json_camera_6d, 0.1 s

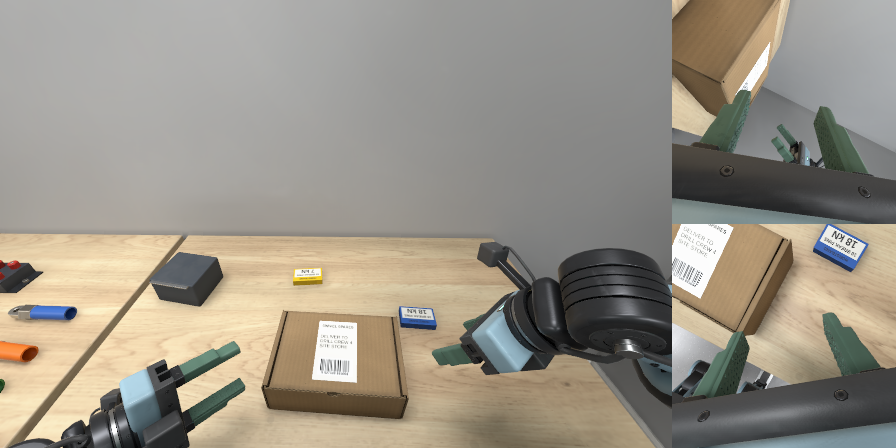R 183 175 403, -28 52 81, 80 -34 49, 70. L -152 215 396, 72 -21 66, 1 -95 -31, 60. Base. Camera 550, 0 -83 -56
{"right": {"position": [0.183, 0.175, 0.403], "rotation": [-0.528, -0.787, 0.320, 0.801, -0.337, 0.495], "gripper": 0.070}, "left": {"position": [-0.152, 0.215, 0.396], "rotation": [-0.694, -0.230, 0.683, 0.005, -0.949, -0.314], "gripper": 0.060}, "base": [0.000, 0.000, 0.000]}

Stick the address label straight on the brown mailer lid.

{"done": true}
